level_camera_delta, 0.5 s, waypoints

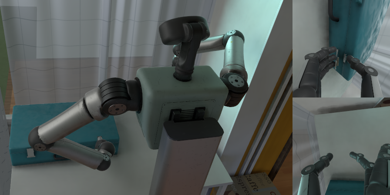R 319 1040 1490, 15 98 13, 28 8 -96, 43, tips 0 -31 145, 23 100 131, 0 30 147, -23 101 130. L -94 1202 1145, -20 69 70, -19 -73 66, 26, tips 0 23 145, 23 -21 147, 0 -21 147, -23 -22 147. Base. Camera 1320, 8 59 80, 99 -13 0

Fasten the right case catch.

R500500500500500500501t500499500i500503498m500500500r500501499 L498490509500500501501t500500500i500500500m500500500r500501501 B500500500
